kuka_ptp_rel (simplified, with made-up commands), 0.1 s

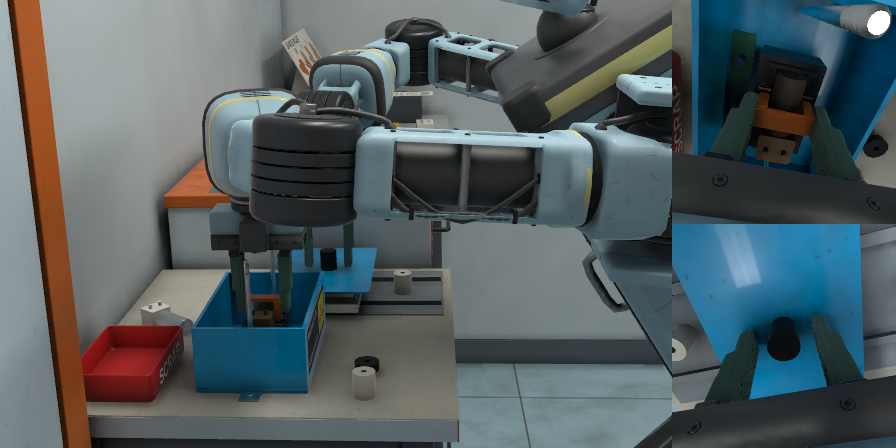R joints 135 47 -107 121 -86 79 -18, 443 -197 856, 1 1 -100, 100 0 1, 46. L joints 128 17 -97 94 96 -84 -13, 500 26 872, 0 -1 -100, -100 0 0, 43. Torso joints 341. Base. Camera 291 1144 1290, 10 -96 -27, -100 -9 -4

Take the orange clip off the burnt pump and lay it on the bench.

L: PTP_REL {A1 0.80, A2 0.10, A3 0.89, A4 0.09, A5 0.83, A6 -1.07, A7 0.06}
L: GRIP(33.1)
